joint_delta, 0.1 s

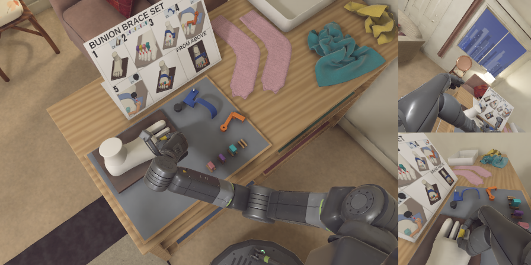R joints 35 -2 -17 85 -42 -106 129, 571 -256 63, 62 -18 -76, -40 -91 -11, 8, tips 15 31 124, 15 62 125, 7 45 63, -10 43 56, -22 42 51. L joints 43 53 -10 105 -85 53 -119, 526 227 377, 11 -97 -21, -99 -11 2, 96, tips 15 12 123, 21 -106 124, 4 -106 125, -13 -107 122, -28 -104 102. Torso joints 269. Base. Camera 277 48 1019, 20 -36 -91, -87 -49 0

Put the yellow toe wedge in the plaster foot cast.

R497499500496500505504498t500499500i500501500m500499501r500499500l500500500 B500500500
